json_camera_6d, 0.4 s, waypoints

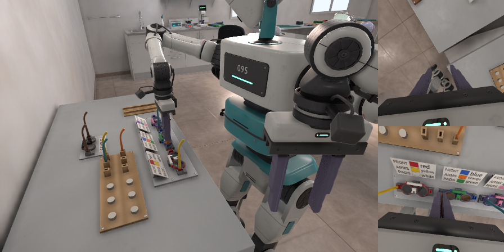R -86 41 895, 3 88 48, -33 -44 83, 5. L 184 134 396, 3 88 48, -100 0 6, 60. Base. Camera 534, -3 -88 -48
{"right": {"position": [-0.086, 0.041, 0.895], "rotation": [-0.942, 0.187, -0.278, -0.333, -0.442, 0.833], "gripper": 0.005}, "left": {"position": [0.184, 0.134, 0.396], "rotation": [-0.048, 0.479, -0.877, -0.998, 0.003, 0.056], "gripper": 0.060}, "base": [0.000, 0.000, 0.000]}

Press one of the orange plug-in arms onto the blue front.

{"right": {"position": [-0.087, 0.039, 0.894], "rotation": [-0.942, 0.187, -0.278, -0.333, -0.443, 0.832], "gripper": 0.000}, "left": {"position": [0.184, 0.134, 0.396], "rotation": [-0.048, 0.479, -0.877, -0.998, 0.003, 0.057], "gripper": 0.060}, "base": [0.000, 0.000, 0.000]}
